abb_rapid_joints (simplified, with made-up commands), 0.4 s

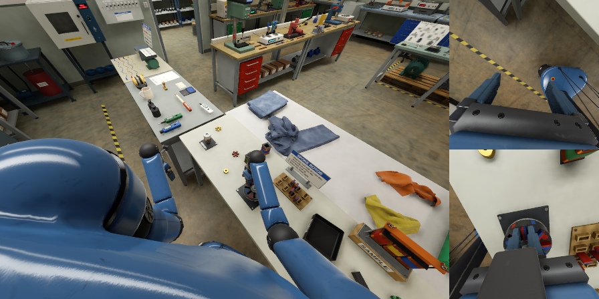R joints -32 26 74 0 -99 -27, 513 55 88, 0 0 -100, 86 -51 0, 18. L joints 47 5 111 1 -112 129, 342 495 131, 5 4 -100, -7 -100 -5, 94. Torso joints 793. Base. Camera 100 31 862, 57 25 -78, 40 -92 0
T_ROB_R: MoveAbsJ [-32.1,25.7,73.7,0.0,-99.4,-27.1], v10, fine, tool0;
T_ROB_R: g_MoveTo 18.3;
T_ROB_L: MoveAbsJ [47.2,4.7,111.2,0.5,-112.3,128.8], v10, fine, tool0;
T_ROB_L: g_MoveTo 94.0;
Set_torso [792.5];
Set_base [0.0,0.0,0.0];

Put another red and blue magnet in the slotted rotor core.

T_ROB_R: MoveAbsJ [-30.2,25.6,76.2,0.1,-101.8,-25.5], v60, fine, tool0;
T_ROB_R: g_MoveTo 14.3;
T_ROB_L: MoveAbsJ [47.1,4.7,111.3,0.5,-112.3,128.8], v10, fine, tool0;
Set_base [0.1,0.1,0.0];
